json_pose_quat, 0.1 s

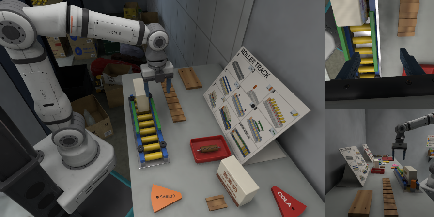R 345 -223 185, 1 1 -100, 76 -65 0, 74. Base. Camera -152 -588 683, 60 41 -69, 56 -83 -1
{"arm": {"position": [0.345, -0.223, 0.185], "rotation": [0.001, -0.909, -0.417, -0.005], "gripper": 0.074}, "base": [0.000, 0.000, 0.000]}

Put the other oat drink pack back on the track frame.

{"arm": {"position": [0.331, -0.277, 0.185], "rotation": [-0.004, -0.905, -0.424, -0.001]}, "base": [0.000, 0.000, 0.001]}
